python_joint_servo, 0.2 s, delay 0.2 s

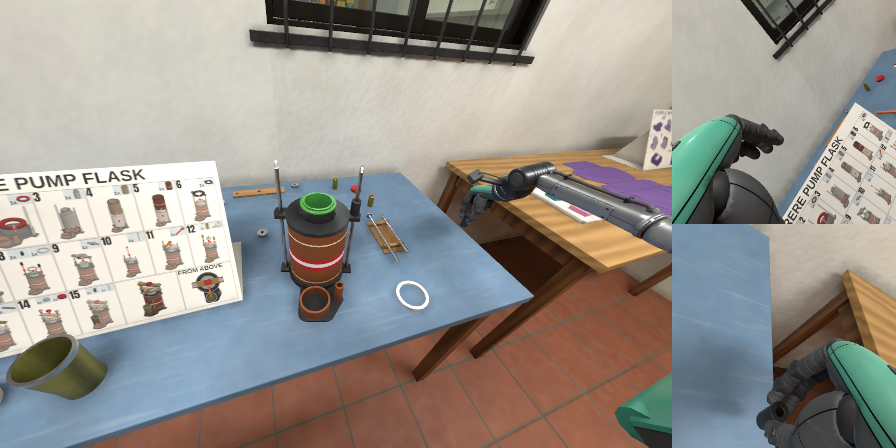R joints 84 81 -76 73 75 -49 24, 568 -611 75, 0 1 -100, 90 -43 0, 11, tips 15 33 124, 24 59 126, 6 59 125, -10 41 57, -21 40 52. L joints 77 74 0 99 105 -97 -6, 432 371 471, 30 -21 -93, -76 54 -36, 96, tips 15 12 123, 21 -106 124, 4 -106 125, -13 -107 122, -28 -104 102. Torso joints 160. Base. Head -19 27. Camera 190 -29 470, 71 -29 -64, -31 -95 8
right.servo_j([1.461, 1.415, -1.334, 1.279, 1.311, -0.848, 0.412])
right.gripper.move(0.011)
right.move_thumb(0.015, 0.033, 0.124)
right.move_index(0.024, 0.059, 0.126)
right.move_middle(0.006, 0.059, 0.125)
right.move_ring(-0.010, 0.041, 0.057)
right.move_little(-0.021, 0.040, 0.052)
left.servo_j([1.339, 1.297, 0.002, 1.733, 1.838, -1.690, -0.111])
left.gripper.move(0.096)
left.move_thumb(0.015, 0.012, 0.123)
left.move_index(0.021, -0.106, 0.124)
left.move_middle(0.004, -0.106, 0.125)
left.move_ring(-0.013, -0.107, 0.122)
left.move_little(-0.028, -0.104, 0.102)
torso.move(0.160)
base.move(0.000, 0.000, 0.000)
head.move(-0.327, 0.474)

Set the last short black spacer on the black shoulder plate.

right.servo_j([1.484, 1.438, -1.310, 1.336, 1.299, -0.891, 0.420])
right.gripper.move(0.000)
right.move_thumb(0.017, 0.050, 0.118)
right.move_index(0.022, 0.048, 0.122)
right.move_middle(0.006, 0.054, 0.122)
right.move_ring(-0.010, 0.043, 0.056)
right.move_little(-0.021, 0.041, 0.051)
left.servo_j([1.337, 1.297, 0.004, 1.733, 1.839, -1.690, -0.112])
